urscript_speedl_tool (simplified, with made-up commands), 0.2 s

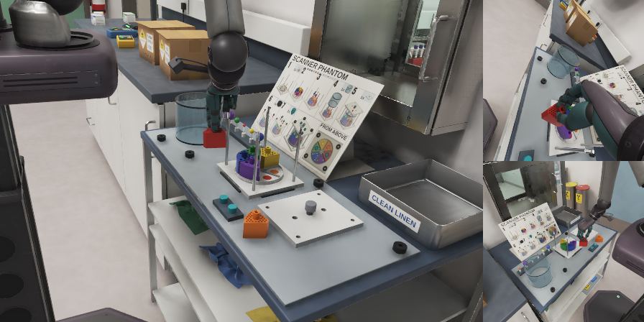R -45 356 909, -1 100 6, -11 -6 99, 7, tips 16 36 124, 24 58 125, 7 58 125, -10 41 57, -21 41 52. Base. Camera 1317, 3 44 90, 100 -6 0

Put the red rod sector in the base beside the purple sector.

speedl(in_tool([-0.069, 0.018, -0.090, 0.02, -0.08, 1.34]), a=5)
rq_move(255)
set_thumb([0.000, 0.000, 0.000])
set_index([0.000, 0.000, 0.000])
set_middle([0.000, 0.000, 0.000])
set_ring([0.000, 0.000, 0.000])
set_little([0.000, 0.000, 0.000])
set_base([0.000, 0.000, 0.00])
